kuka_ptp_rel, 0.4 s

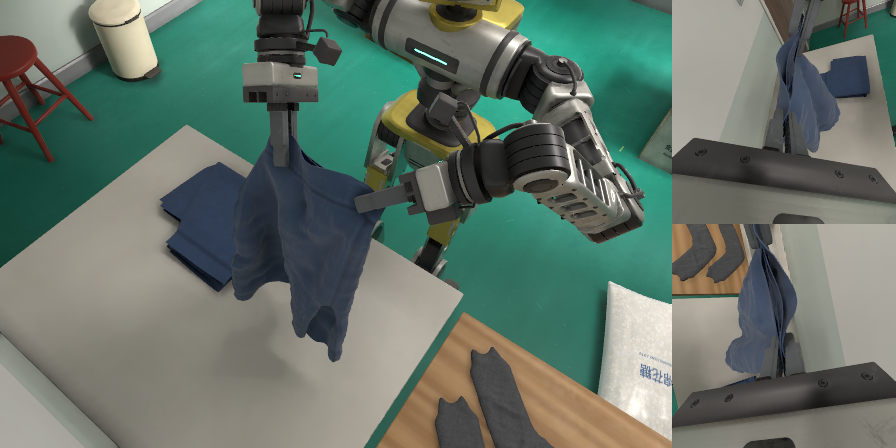R joints 140 15 -119 74 -48 52 -48, 554 12 536, 52 43 -74, 82 0 58, 6. L joints 92 40 -46 79 -77 82 -62, 549 148 540, 40 -73 -56, -82 -1 -57, 5. Torso joints 463. Base. Camera 888 342 1052, -46 -33 -82, -61 80 2

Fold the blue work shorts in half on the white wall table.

R: PTP_REL {A1 -2.90, A2 -1.65, A3 0.45, A4 -5.22, A5 -0.75, A6 0.13, A7 -2.92}
R: GRIP(5.7)
L: PTP_REL {A1 0.54, A2 -2.56, A3 -0.49, A4 -5.83, A5 -1.10, A6 -0.65, A7 -4.66}
L: GRIP(0.0)
